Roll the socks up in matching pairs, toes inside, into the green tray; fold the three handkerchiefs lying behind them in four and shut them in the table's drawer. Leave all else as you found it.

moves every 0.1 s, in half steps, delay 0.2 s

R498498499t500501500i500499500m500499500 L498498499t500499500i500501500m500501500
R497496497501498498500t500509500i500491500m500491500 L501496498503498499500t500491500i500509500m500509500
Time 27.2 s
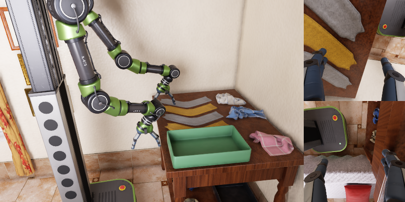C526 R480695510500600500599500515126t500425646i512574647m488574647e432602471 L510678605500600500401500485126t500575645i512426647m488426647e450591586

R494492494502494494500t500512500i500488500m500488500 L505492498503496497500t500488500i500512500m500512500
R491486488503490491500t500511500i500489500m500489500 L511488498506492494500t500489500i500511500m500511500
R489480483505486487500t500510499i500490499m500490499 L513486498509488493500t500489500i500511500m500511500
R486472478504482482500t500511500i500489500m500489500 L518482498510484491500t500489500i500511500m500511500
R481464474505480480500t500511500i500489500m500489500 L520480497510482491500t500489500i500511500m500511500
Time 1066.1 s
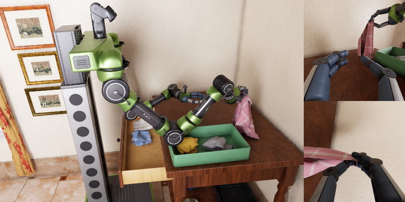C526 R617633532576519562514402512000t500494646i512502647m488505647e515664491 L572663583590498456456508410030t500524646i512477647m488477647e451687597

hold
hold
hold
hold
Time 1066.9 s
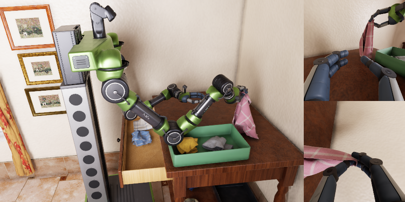C526 R616632532576519562514402512000t500494646i512502647m488505647e515664491 L572663583590498456456508410030t500524646i512477647m488477647e450686597

hold
hold
hold
hold
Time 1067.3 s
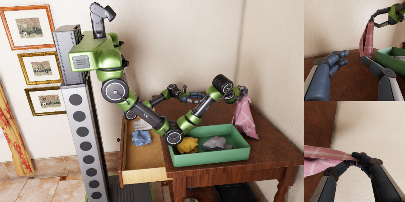C526 R617632532576519562514402512000t500494646i512502647m488505647e515664491 L572663583590498456456508410030t500524646i512477647m488477647e450686597

hold
R498494500 L498496500
R498486500e502488500 L498486500e502488500
R498474500e502474500 L498474500e502476500
R498460500e500460500 L498460500e502460500
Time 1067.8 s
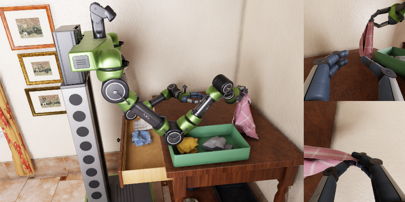C526 R617632532576519562514402512000t500494646i512502647m488505647e515664491 L572663583590498456456508410030t500524646i512477647m488477647e450686597

R496448499e502448500 L498448500e502450500
R496436499e504440501 L498436500e504444501
R498430500e506436501 L498432500e506442501
R498430500e506436501 L498430500e506442501
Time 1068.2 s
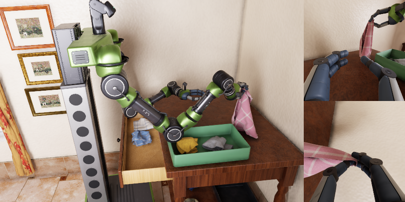C526 R616626532576519562514402512000t500494646i512502647m488505647e515659491 L572657583590498456456508410030t500524646i512477647m488477647e450682597

R498438500e504440501 L498438500e504442501
R498440500e502442500 L498440500e502442500
R498440500e502442500 L498442500e502442500
R498442500e500442500 L498444500e502442500
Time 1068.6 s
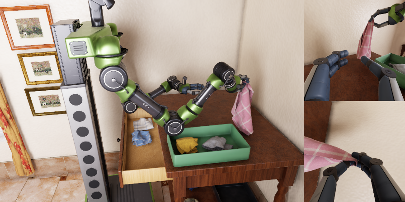C526 R617616532576519562514402512000t500494646i512502647m488505647e516649492 L572647583590498456456508410030t500524646i512477647m488477647e451673597

R498440500e500442500 L498442500e502442500
R498442500e500442500 L498444500e502442500
R498440500e500442500 L498440500e502442500
R498440500e502440500 L498440500e502442500
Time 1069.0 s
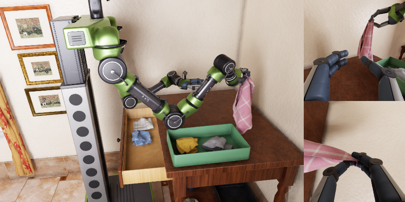C526 R617607533576519562514402512000t500494646i512502647m488505647e516640492 L572638583590498456456508410030t500524646i512477647m488477647e451664597

R496442499e500442500 L498442500e502442500
R496442499e500442500 L498442500e502442500
R496442499e500442500 L498442500e502442500
R498442500e500442500 L498442500e502442500
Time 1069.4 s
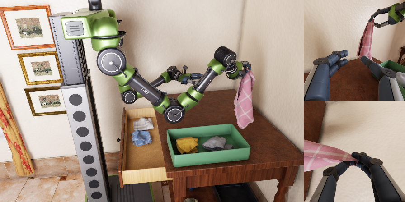C526 R617598533576519562514402512000t500494646i512502647m488505647e516631492 L572629583590498456456508410030t500524646i512477647m488477647e451655597

R498440500e502440500 L498440500e502442500
R498442500e502442500 L498442500e502442500
R498440498e502442500 L498442500e502442500
R498442498e500442500 L498442500e502442500
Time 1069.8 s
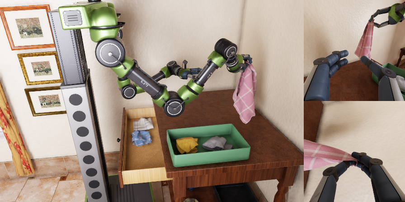C526 R617589533576519562514402512000t500494646i512502647m488505647e515623492 L572620584590498456456508410030t500524646i512477647m488477647e451646597

R498444498e500442500 L498444500e502442500
R498450500e496446499 L496450499e500442500
R496462499e494456499 L496462499e498450500
R496474499 L498476500e500466500
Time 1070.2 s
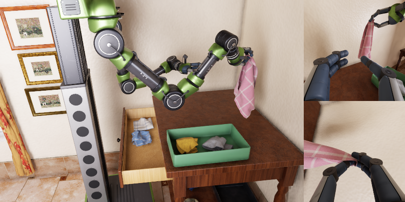C526 R617580532576519562514402512000t500494646i512502647m488505647e515614492 L572611584590498456456508410030t500524646i512477647m488477647e451637597

L498486500
R498494500
hold
hold
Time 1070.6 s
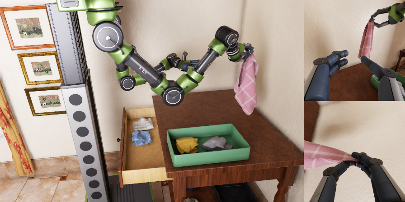C526 R616577532576519562514402512000t500494646i512502647m488505647e514608491 L572608584590498456456508410030t500524646i512477647m488477647e450631597

hold
hold
hold
hold
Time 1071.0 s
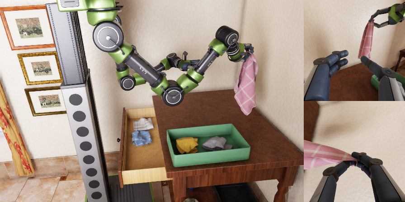C526 R617577532576519562514402512000t500494646i512502647m488505647e514608491 L572608584590498456456508410030t500524646i512477647m488477647e450631597

hold
hold
hold
hold
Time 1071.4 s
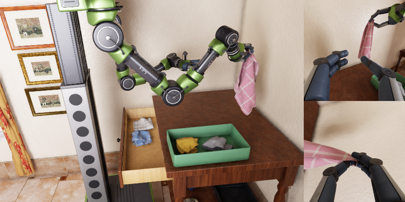C526 R617577532576519562514402512000t500494646i512502647m488505647e514608491 L572607584590498456456508410030t500524646i512477647m488477647e450631597

hold
hold
hold
hold
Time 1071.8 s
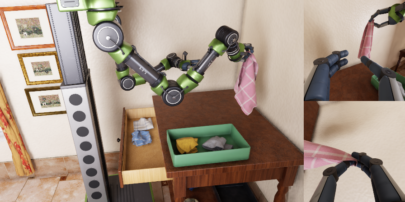C526 R617577532576519562514402512000t500494646i512502647m488505647e514608491 L572607584590498456456508410030t500524646i512477647m488477647e450631597

hold
hold
hold
hold
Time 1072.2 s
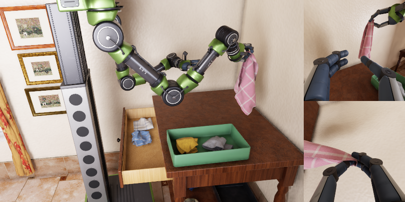C526 R617577532576519562514402512000t500494646i512502647m488505647e515608491 L572607584590498456456508410030t500524646i512477647m488477647e450631597

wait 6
B498500500
B488503500
B473508500
B459513500
B449515500
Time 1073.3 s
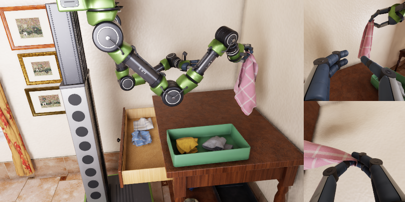C526 R615578532576519562515402512000t500494646i512502647m488505647e513608492 L570608584590499456456508410030t500524646i512477647m488477647e449631597

B444516500
B446515500
L506502499 B455513499
B469510499
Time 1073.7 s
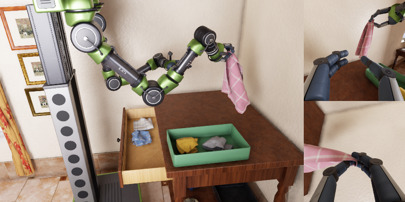C526 R590576536576518562514402512000t500494646i512502647m488505647e492608494 L545607587590498456456508410030t500524646i512477647m488477647e428631600

B485505500
hold
hold
hold
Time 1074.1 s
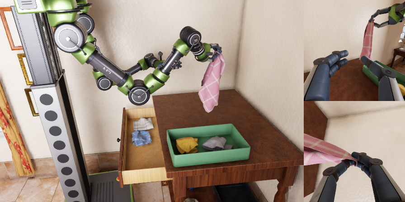C526 R579576538576519562514402512000t500494646i512502647m488505647e478608496 L534607589590498456456508410030t500524646i512477647m488477647e414631602

hold
hold
hold
hold
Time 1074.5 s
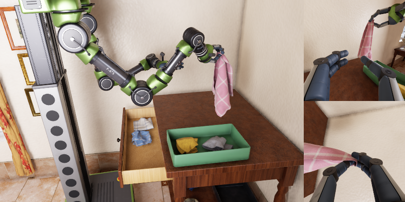C526 R581577537576519562515402512000t500494646i512502647m488505647e478608496 L536608588590498456456508410030t500524646i512477647m488477647e414631602

hold
hold
hold
hold
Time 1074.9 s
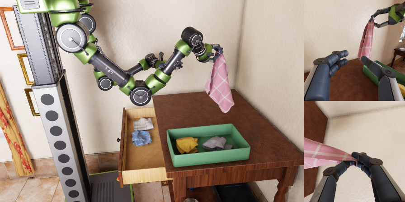C526 R580577537576519562514402512000t500494646i512502647m488505647e478608496 L535608588590498456456508410030t500524646i512477647m488477647e414631602

hold
hold
hold
hold
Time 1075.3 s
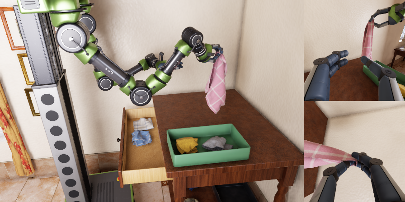C526 R580576537576519562514402512000t500494646i512502647m488505647e478608496 L535607588590498456456508410030t500524646i512477647m488477647e414631602

hold
hold
hold
hold
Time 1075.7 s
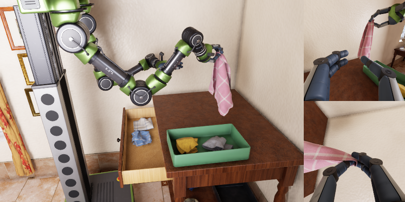C526 R580577537576519562514402512000t500494646i512502647m488505647e478608496 L536608588590498456456508410030t500524646i512477647m488477647e414631602

hold
hold
hold
hold
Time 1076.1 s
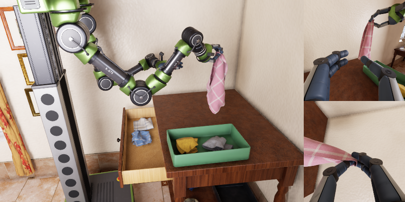C526 R580577537576519562514402512000t500494646i512502647m488505647e478608496 L535607588590498456456508410030t500524646i512477647m488477647e414631602

hold
hold
hold
hold
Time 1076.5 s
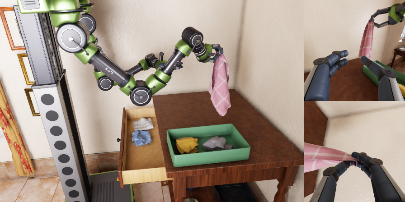C526 R580577537576519562514402512000t500494646i512502647m488505647e478608496 L535607588590498456456508410030t500524646i512477647m488477647e414631602

hold
hold
hold
hold
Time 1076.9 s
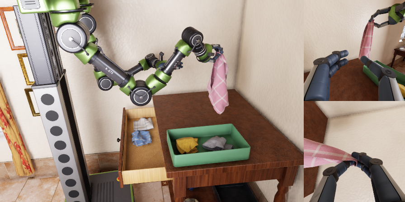C526 R580577537576519562514402512000t500494646i512502647m488505647e478608496 L535607588590498456456508410030t500524646i512477647m488477647e414631602

hold
hold
hold
hold
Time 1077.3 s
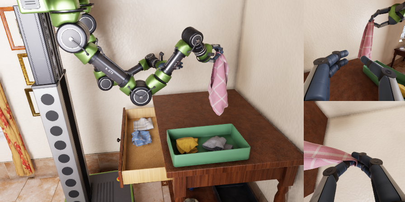C526 R580577537576519562514402512000t500494646i512502647m488505647e478608496 L535607588590498456456508410030t500524646i512477647m488477647e414631602

hold
hold
hold
hold
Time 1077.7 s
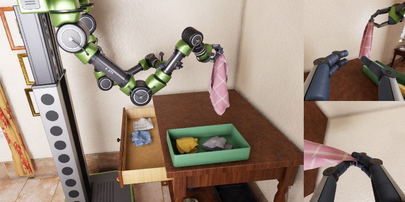C526 R580577537576519562514402512000t500494646i512502647m488505647e478608496 L535607588590498456456508410030t500524646i512477647m488477647e414631602

hold
hold
hold
hold
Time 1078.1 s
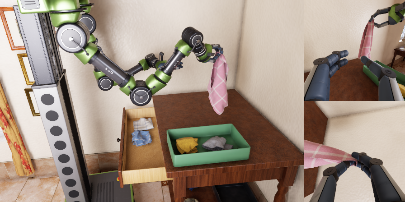C526 R580577537576519562514402512000t500494646i512502647m488505647e478608496 L535607588590498456456508410030t500524646i512477647m488477647e414631602

hold
hold
hold
hold
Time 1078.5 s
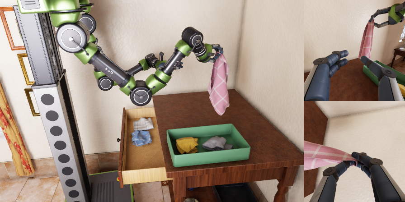C526 R580577537576519562514402512000t500494646i512502647m488505647e478608496 L535607588590498456456508410030t500524646i512477647m488477647e414631602

hold
hold
hold
hold
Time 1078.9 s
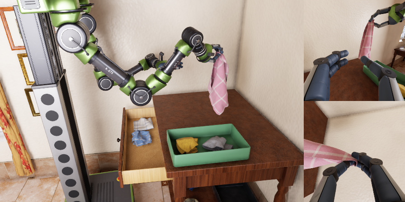C526 R580577537576519562514402512000t500494646i512502647m488505647e478608496 L535607588590498456456508410030t500524646i512477647m488477647e414631602

hold
hold
L499502496505500497500t500504500i500495500m500496500
L501506490509498493500t500513500i500487500m500487500
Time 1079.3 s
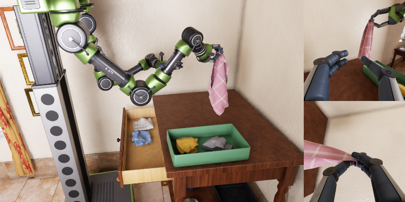C526 R580577537576519562514402512000t500494646i512502647m488505647e478608496 L535607588590498456456508410030t500524646i512477647m488477647e414631602

L502512484516498490500t500515500i500485500m500486500
L505516481520496487500m500489500
L506520477525496483500
L506522473527494482500
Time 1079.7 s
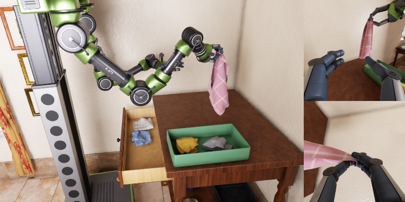C526 R580577537576519562514402512000t500494646i512502647m488505647e478608496 L536609587590497456457514411053t500536646i512466647m488466647e414631602

L509526469531494480500
L509528467533494479500
L509530465536494477500
L509530465536494477500
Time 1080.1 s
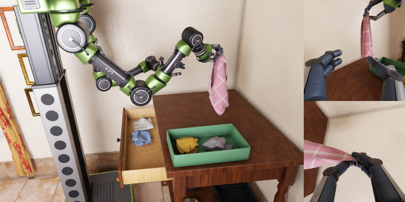C526 R580577537576519562514402512000t500494646i512502647m488505647e478608496 L538612583591495459462531413060t500539646i512462647m488463647e412631601

L509530465536494477500
L509530465536494477500
L509530465536494475500
L509530465536494475500
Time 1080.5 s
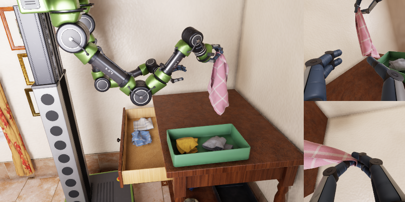C526 R580577537576519562514402512000t500494646i512502647m488505647e478608496 L539617578591491460470551420060t500539646i512462647m488463647e411631599

L509532465536494477500
L509530465536494477500
L509530467536494477500
L509530467538494477500
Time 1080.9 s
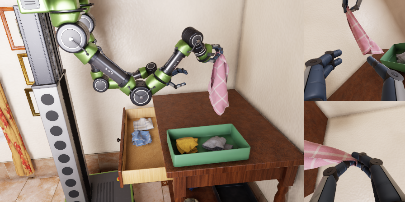C526 R580577537576519562514402512000t500494646i512502647m488505647e478608496 L541622572591487461480569430060t500539646i512462647m488463647e409632598

L509530467538494477500
L509530465536494477500
L509530465536494477500
L509530465536494475500
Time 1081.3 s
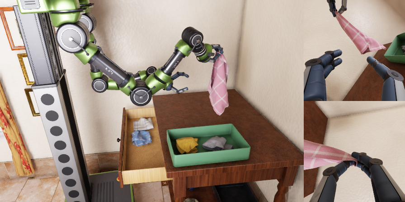C526 R580577537576519562514402512000t500494646i512502647m488505647e478608496 L543627567590483461492583445060t500539646i512462647m488463647e408632597

L509530467536494475500
L509530467536494477500
L509528467534494477500
L509528469533494479500
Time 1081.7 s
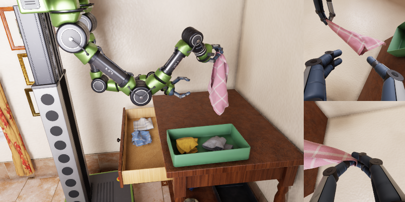C526 R580577537576519562514402512000t500494646i512502647m488505647e478608496 L545632562589479460505592462060t500539646i512462647m488462647e408632597

L508526471531494480500
L508522475527494482500
L505518479522496485500
L503514482518496489500
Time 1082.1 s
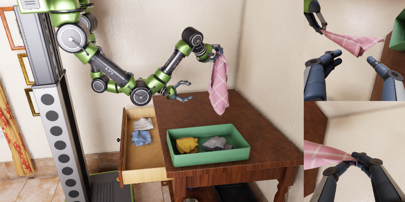C526 R580577537576519562514402512000t500494646i512502647m488505647e478608496 L547636557588476459517596479060t500539646i512462647m488462647e409632596

hold
hold
hold
hold
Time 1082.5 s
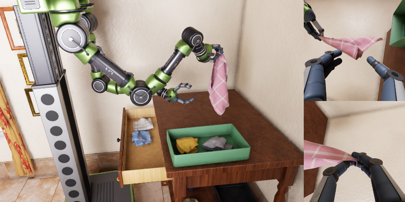C526 R580577537576519562514402512000t500494646i512502647m488505647e478608496 L548638554587474458523597488060t500539646i512462647m488462647e410631595

hold
R496498501 L498498500500498500500
R494498501500502500500 L496498499500494500500
R493498503 L494498499500492500500
R491498505500504500500 L492498499500488500500
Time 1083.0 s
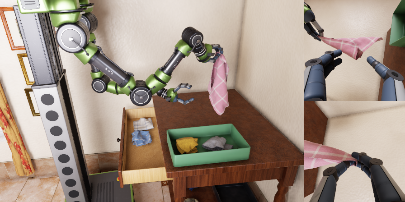C526 R580577537576519562514402512000t500494646i512502647m488505647e478608496 L548638554587474459523597489060t500539646i512462647m488462647e410631595

R491498507 L492498499500484498500
R489498506500504500500 L492496499500482498500
R489498506500504500500 L490496497500480498500
R489498506500506500500 L490496497500478498500
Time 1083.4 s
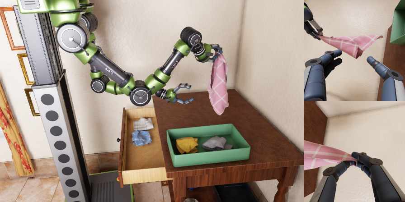C526 R579577538577519561515402512000t500494646i512502647m488505647e478609497 L547639554590474465524597491060t500539646i512462647m488462647e408632595

R487498508500506500500 L490496497500478500500
R487498508500506498500 L490494497498476498500
R485498508500508498500 L490496497498476500500
R485498508500508500500 L492494497498476498500
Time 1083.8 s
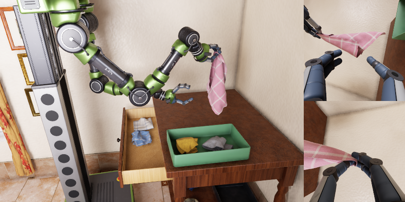C526 R578577539579519559515402512000t500494646i512502647m488505647e476609498 L546638554593474475525597494060t500539646i512462647m488462647e407632595

R484498510500508500500 L492496497500476498500
R484498512500508500500 L494494497500476498500
R484500512500508500500 L494494497500476498500
R482498511500508500500 L494494499500476498500
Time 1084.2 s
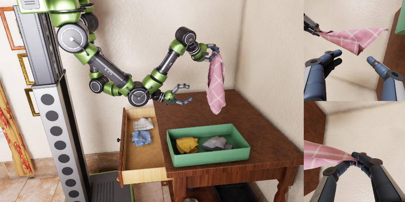C526 R576576540581519555515402511000t500494646i512502647m488505647e475611499 L545638553595473487527596497060t500539646i512462647m488462647e407632594

R482498510500508500500 L496494497500476500500
R482498510500508500500 L496494497498478498500
R484498510500508500500 L496494499499478496500
R484498510500508500500 L496496499501480490500
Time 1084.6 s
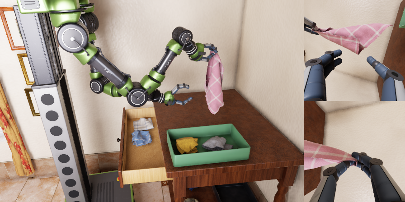C526 R574577542583519552516402510000t500494646i512502647m488505647e473612501 L545637553596473499527596500060t500539646i512462647m488462647e408631593

R484498512500508500500 L498496500502482486500
R484498512500508500500 L498496498502484484500
R484498510500508500500 L500496498502484484500
R484498510500508498500 L500496498502484484500
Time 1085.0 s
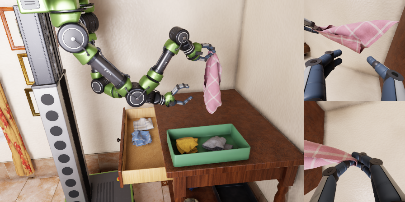C526 R572577543586519548517402509000t500494646i512502647m488505647e471613503 L544637553594468509532595504060t500539646i512462647m488462647e411631591

R487498508500508498500 L500496498503484482500
R487498508 L500496498503484482500
R487498506500506500500 L500496498503484482500
R489498506 L500494498502486484500
